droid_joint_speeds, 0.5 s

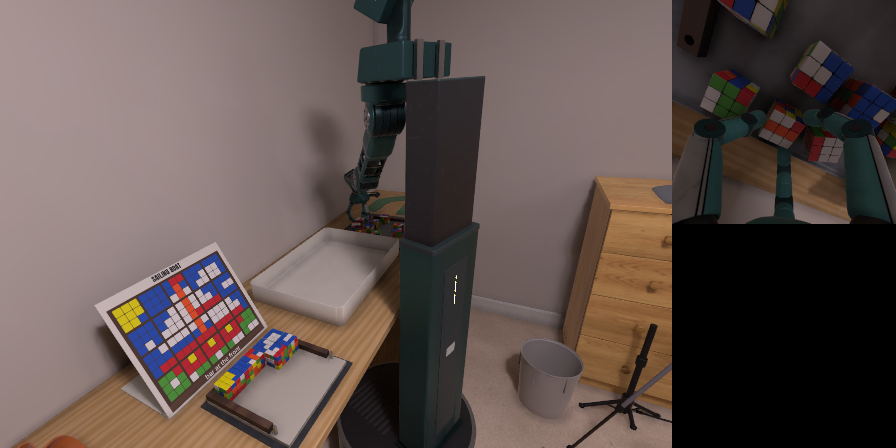R joints 32 40 44 -28 -54 -133, 534 -332 826, 0 0 -100, -37 93 0, 51, tips 0 -33 153, 30 17 152, -29 17 153. Torso joints 723. Base. Camera -584 768 1443, 71 -60 -38, -66 -75 -7

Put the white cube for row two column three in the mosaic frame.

[0.00, -0.01, 0.06, 0.02, -0.04, -0.03, 0.80, 0.000, 0.028, -0.010, -0.032, -0.019, -0.014, 0.034, -0.020, -0.016, 0.000, 0.000, 0.000, 0.000]
